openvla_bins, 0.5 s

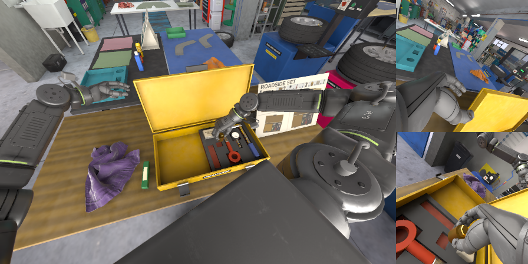R 107 21 617, 0 59 81, -97 20 -15, 22, tips 12 21 104, 20 55 105, 6 55 105, -8 36 47, -18 35 43. L -286 -163 521, 92 5 38, 26 67 -70, 38, tips 13 -14 104, 20 -64 105, 5 -65 105, -8 -34 55, -18 -33 50. Base. Head -31 54. Camera 1413, 0 -59 -81

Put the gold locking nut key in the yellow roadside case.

128 136 139 128 128 128 21 129 129 128 128 128 128 128 128 128 128 128 128 128 128 128 128 128 128 128 128 128 119 128 128 128 128 128 128 128 128 128 128 128 128 128 128 128 128 128 128 128 128
